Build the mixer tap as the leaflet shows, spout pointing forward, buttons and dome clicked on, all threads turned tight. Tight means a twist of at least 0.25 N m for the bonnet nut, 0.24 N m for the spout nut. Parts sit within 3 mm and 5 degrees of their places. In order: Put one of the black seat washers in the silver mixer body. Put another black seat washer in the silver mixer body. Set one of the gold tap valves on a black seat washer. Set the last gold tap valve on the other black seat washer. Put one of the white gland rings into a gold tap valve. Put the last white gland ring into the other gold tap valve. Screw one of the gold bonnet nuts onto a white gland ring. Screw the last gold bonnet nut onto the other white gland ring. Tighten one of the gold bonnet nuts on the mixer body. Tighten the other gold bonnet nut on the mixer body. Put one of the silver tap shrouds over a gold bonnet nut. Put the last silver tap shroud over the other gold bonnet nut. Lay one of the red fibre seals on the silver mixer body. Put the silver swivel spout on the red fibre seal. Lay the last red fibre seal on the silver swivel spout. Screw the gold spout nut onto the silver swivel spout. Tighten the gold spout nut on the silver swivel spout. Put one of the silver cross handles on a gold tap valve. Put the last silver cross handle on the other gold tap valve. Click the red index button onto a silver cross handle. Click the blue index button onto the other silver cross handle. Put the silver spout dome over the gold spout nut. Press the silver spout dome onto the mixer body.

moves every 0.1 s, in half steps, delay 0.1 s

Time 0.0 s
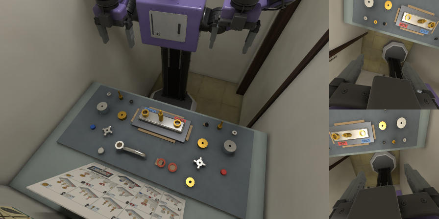C556 R456596387500600500404500528094e423553464 L550588366500600500404500528094e604568420

hold
R500494500 L500494500
R500480500e500482500 L500480500e500480500
R500462500e500462500 L500462500e500462500
R500446500e500446500 L499446502e500446500
R501444503e500444500 L499444502e500444500
R501452503e498448499 L499450502e503450499
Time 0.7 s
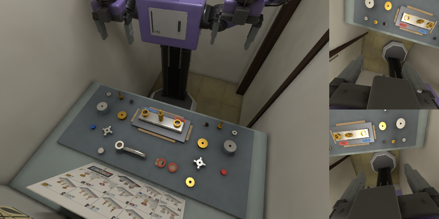C556 R456590387500600500404500528094e424546464 L550581366500600500404500528094e604560420

R500468500e497464501 L500468500e503466499
hold
hold
hold
hold
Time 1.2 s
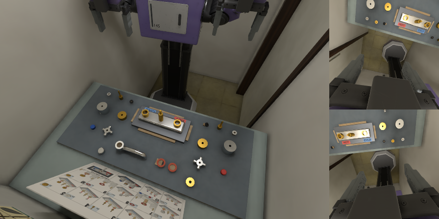C556 R456585387500600500404500528094e423542464 L550576366500600500404500528094e604556420

hold
hold
L495504502500502500500
L485516504503508499500e496498500
L472532509503516497500e490494498
L457550514506526496500e485488500
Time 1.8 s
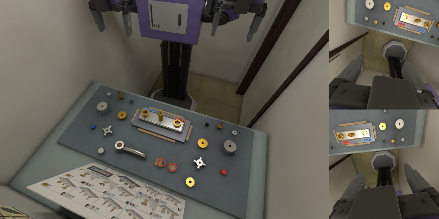C556 R456585387500600500404500528094e423542464 L548578367501600501405500532094e604556419

L444568519506534496500e479486497
R499500502 L433586523508544497500e475482498
L430606526508550497500e470482498
L431622527507558499500e466480498
L437638529504564500500e465480500
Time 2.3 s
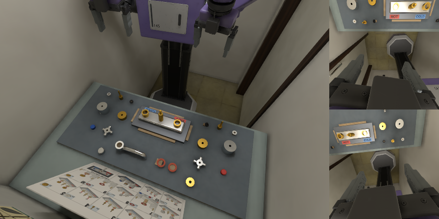C556 R456585387500600500404500528094e423542464 L535597371505600506420501559094e598552419

L446648533504572502500e463478499
L458656536501576503500e462478501
L471656537500580504500e460478502
L482652540499580506500e462480503
L495644541499580508500e463482504
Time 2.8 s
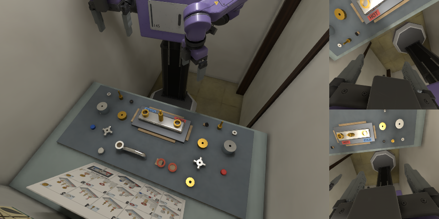C556 R456585387500600500404500528094e423542464 L526629378507600504462499592094e590548419

L504630545499578508500e465484504
L513614545499572508500e467484505
L516596544499566508500e471486507
L517580540499556508500e475488507
L515562535497546507500e481492505
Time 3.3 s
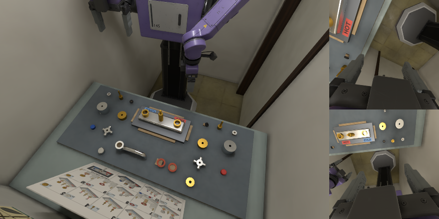C556 R456585387500600500404500528094e423542464 L528653387502600501512499599094e583545420

L512544527498536505500e485494504
L509526519498524504500e490496502
Le495498502
hold
hold
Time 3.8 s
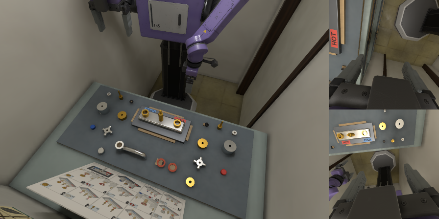C556 R456585387500600500404500528094e423541464 L530659391500600500529500596094e581544420

L500500500
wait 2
B500500502
B500500510
B500500522
R503500499 B500500536
B500500547
L504500500 B500500557
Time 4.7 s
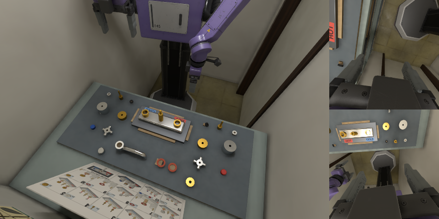C556 R463585384500600500402500521094e426542456 L537659393500600500522500598094e587544427

R504500500 B500500566
B500500573
B500500577
B500500579
B500500580
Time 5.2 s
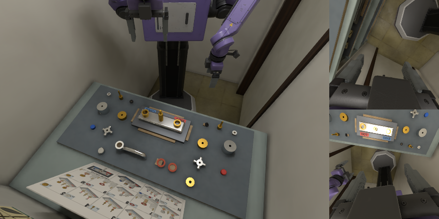C556 R493585375500600500400500496094e439542435 L561659402500600500497500600094e602544449

B500500579
B500500576
L499500502 B500500570
B500500563
B500500554
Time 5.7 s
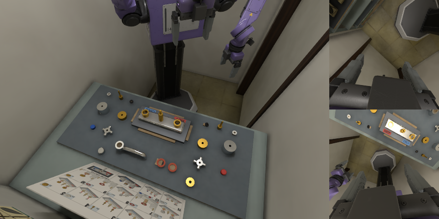C556 R525585375500600500405500469094e457542418 L584659420500600500470500595094e610544474

B500500543
B500500531
R496500498 B500500518
L497500497 B502500507
B510500501
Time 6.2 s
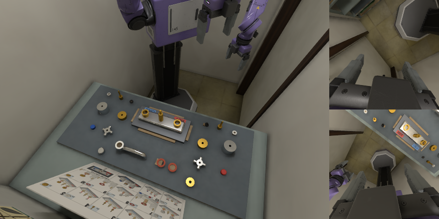C556 R540585377500600500409500458094e465542413 L592659429500600500458500591094e611544484

R496500498 B524500499
B540500499
B551500499
B558500500
B560500500
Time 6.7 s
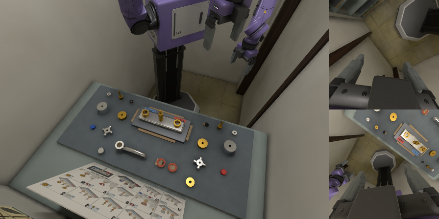C556 R546585361500600500409500458094e473541394 L599659413500600500458500591094e620544465

R499498502 B557500500
B549500500
B537500500
B523500500
B508500498
